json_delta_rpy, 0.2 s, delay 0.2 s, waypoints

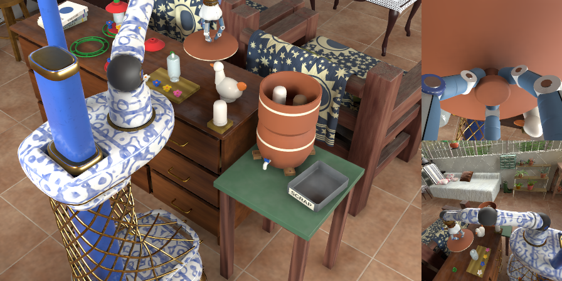R 634 180 333, -1 -1 -100, -14 -99 1, 19, tips 0 -17 145, 15 8 146, -16 10 146. Base. Camera -713 -1103 1412, 54 52 -66, 68 -73 -1

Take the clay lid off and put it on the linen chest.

{"arm": {"position": {"x": -0.4, "y": -1.7, "z": -87.1}, "rotation": {"roll": 0.1, "pitch": -0.4, "yaw": -14.0}, "grip": 0.16, "thumb": {"thumb_x": 0.0, "thumb_y": 27.4, "thumb_z": -17.6}, "index": {"index_x": -37.0, "index_y": -18.0, "index_z": -31.0}, "middle": {"middle_x": 36.9, "middle_y": -21.3, "middle_z": -32.0}}, "base": {"forward": 0.7, "left": 0.0, "turn_left": 0.0}}
